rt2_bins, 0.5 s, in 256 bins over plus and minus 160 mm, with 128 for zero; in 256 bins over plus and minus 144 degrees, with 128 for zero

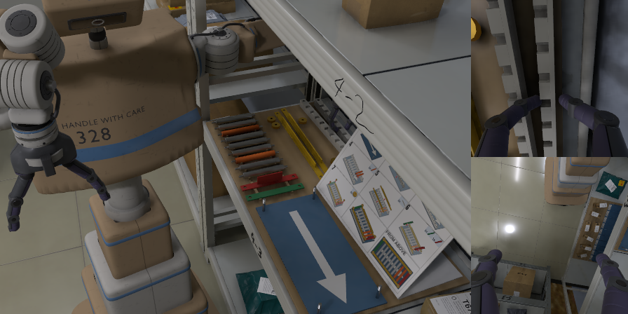R 367 -180 453, 0 0 -100, 0 100 0, 126, tips 0 -74 146, 0 74 147. L -31 764 36, -1 1 -100, 17 99 0, 23, tips 0 21 146, 0 -18 146. Base. Camera 1018 -201 1046, -68 36 -64, 47 88 0

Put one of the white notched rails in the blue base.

0 128 128 128 128 128 128 0 128 128 128 128 128 128 127 127 127 128 128 128 200 128 128 128 128 126 128 128 128 128
